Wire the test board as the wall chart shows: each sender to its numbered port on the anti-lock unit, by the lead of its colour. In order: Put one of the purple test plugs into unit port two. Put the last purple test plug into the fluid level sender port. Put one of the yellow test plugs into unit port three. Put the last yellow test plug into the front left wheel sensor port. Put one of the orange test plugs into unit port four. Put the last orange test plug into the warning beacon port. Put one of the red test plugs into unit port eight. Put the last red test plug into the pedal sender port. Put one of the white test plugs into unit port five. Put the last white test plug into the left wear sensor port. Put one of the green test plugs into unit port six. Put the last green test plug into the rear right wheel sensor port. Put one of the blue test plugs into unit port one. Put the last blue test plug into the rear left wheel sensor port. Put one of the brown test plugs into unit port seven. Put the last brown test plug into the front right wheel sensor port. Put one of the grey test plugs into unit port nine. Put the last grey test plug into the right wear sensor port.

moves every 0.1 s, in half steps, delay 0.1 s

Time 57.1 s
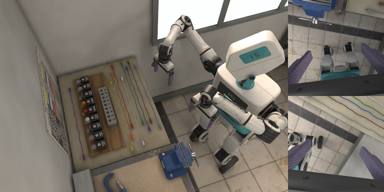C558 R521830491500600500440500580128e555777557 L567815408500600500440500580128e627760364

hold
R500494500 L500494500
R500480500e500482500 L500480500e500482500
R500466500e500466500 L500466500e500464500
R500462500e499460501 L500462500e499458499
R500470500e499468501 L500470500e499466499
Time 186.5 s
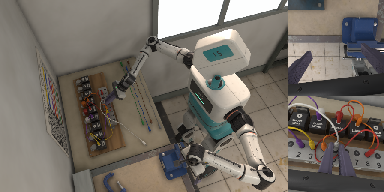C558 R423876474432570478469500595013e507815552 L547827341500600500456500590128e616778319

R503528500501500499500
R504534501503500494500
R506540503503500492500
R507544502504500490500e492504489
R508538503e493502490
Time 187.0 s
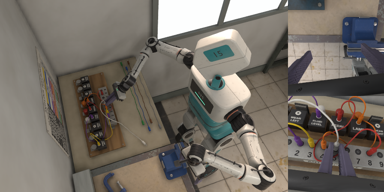C558 R423879474431570478470499595013e507816551 L547827341500600500456500590128e616778319

R507534502e494504491
R504518501500500494500e499500499
R503500500497500497500
R501496499
R501494499
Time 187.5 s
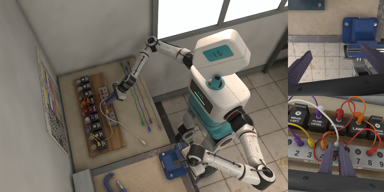C558 R423879474432570478470500595013e507815551 L547827341500600500455500590128e616778319

R501494499500500500500
hold
hold
R500498500
hold
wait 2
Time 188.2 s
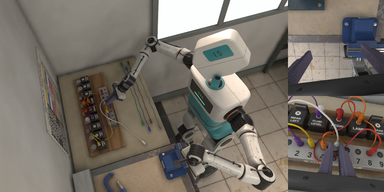C558 R423879474432570478470500595013e507815551 L547827341500600500456500590128e616778319

R500500500
hold
hold
hold
R500500500500500500510
R500500500500500500508
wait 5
R507484502
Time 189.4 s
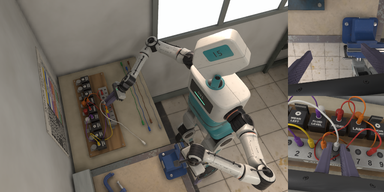C558 R423879474432570478470500595021e507815551 L547827341500600500456500590128e616778319

R517458506
R527430507499504493500
R537412509495508483500
R545410495492514472500
R560422473491522459500
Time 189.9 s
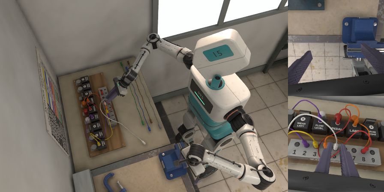C558 R430862475437575479474505596021e509809554 L547827341500600500456500590128e616778319

R567452446489524452500
R566484427489526449500e445490428
R563506419488528447500e449500424
R561514419488528447500e456506423
R561520422487526446500e463508424
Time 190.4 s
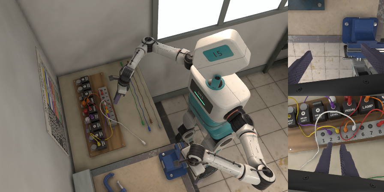C558 R447855459472594481504521598021e496808536 L547827341500600500456500590128e616778319

R558518422487526449500
R558516422487528449500
R558518422485528447500
R558518422487528449500
R558520422487526449500
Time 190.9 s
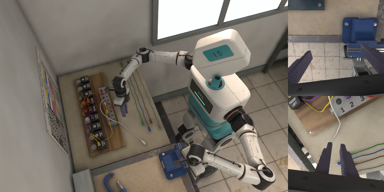C558 R463860437514595471541521589021e490813519 L547827341500600500456500590128e616778319

R559526420485526450500
R559538423487526452500
R551550434488524456500e509546475
R539562451489520463500
R526562469492516474500
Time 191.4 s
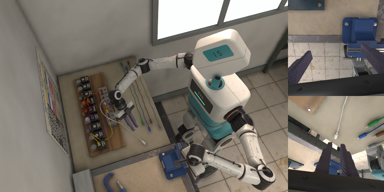C558 R478870417545577454567505574021e492825509 L547827341500600500456500590128e616778319

R516554482496510484500
R509536492499504493500
R503516497
hold
hold
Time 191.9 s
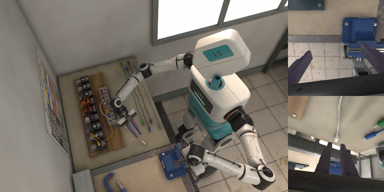C558 R482880414550570450571500570021e493831508 L547827341500600500456500590128e616778319

R501502499
R513512487
R526524475
R529532469
R529534472
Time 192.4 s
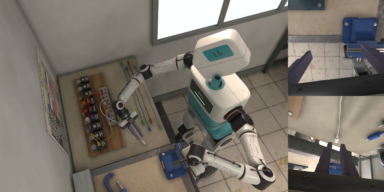C558 R486884409550571450571500570021e494833505 L547827341500600500456500590128e616778319

R520532481
R511530489
R506524494
R501518499499500501500
R499510501
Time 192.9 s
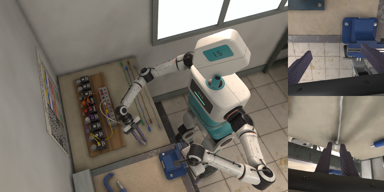C558 R489892406550571449571500570021e496837503 L547827341500600500456500590128e616778319

R499504501
hold
hold
R499502501500500500479
hold
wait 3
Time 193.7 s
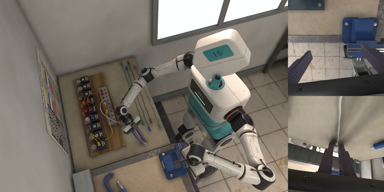C558 R489892406550570449571500570012e496837504 L547827342500600500456500590128e616778319

hold
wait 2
R496474501501500501500
R491444506503498506500
R489414508504492518500
R486400511507484530500e473432507
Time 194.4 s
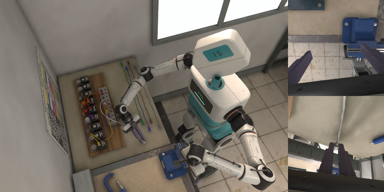C558 R488884407548573451570502571012e494832506 L547827341500600500456500590128e616778319

R471398517511480537500
R452406522512476541500
R426428527512474544500
R409452530512474547500
R402468531512474550500
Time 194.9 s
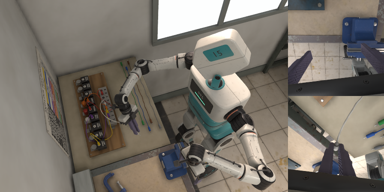C558 R474860413524591466550518585012e488813503 L547827341500600500456500590128e616778319

R399476531513474551500
R399480531513474551500
R398480530512474553500e497466508
R398480530513474554500
R399478531513474551500
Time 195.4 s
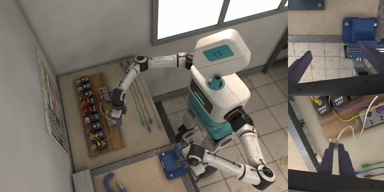C558 R446854421485597479516523596012e487803503 L547827341500600500455500590128e616778319

R398478532513474551500
R395480532512474553500
R393490534512474550500
R396506534512476547500
R419548526509478544500e506530538
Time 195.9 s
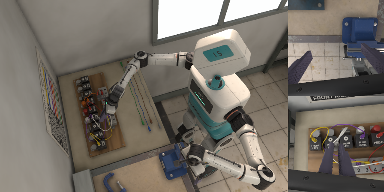C558 R418849430447582482482510598012e488804510 L547827341500600500456500590128e616778319

R447584515506480538500e508544534
R476590507505488523500
R494580503501496507500
R501564499
R501546499
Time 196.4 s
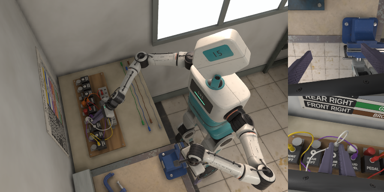C558 R407869434432570478470500595012e489814514 L547827341500600500456500590128e616778319

R501524499
hold
hold
hold
R500506500
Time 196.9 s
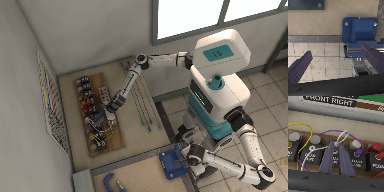C558 R408873433432570478470500595012e489815513 L547827341500600500456500590128e616778319

R500512500
R500514500
R500514500
R501516499
R501520499
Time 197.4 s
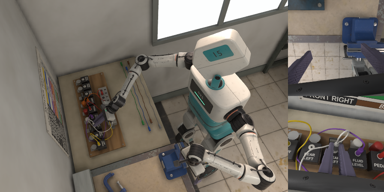C558 R408876433432570478470500595012e490817513 L547827341500600500456500590128e616778319

R503530500503500497500
R504538501503500494500
R506544503504500493500e499506487
R507550504
R508544506504500490500
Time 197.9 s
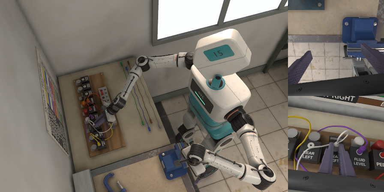C558 R407879433431569479470499595012e490818512 L547827342500600500456500590128e616778319

R507540504504500490500
R506520503502500493500
R503500500499500496500
R503494500500500497500
hold
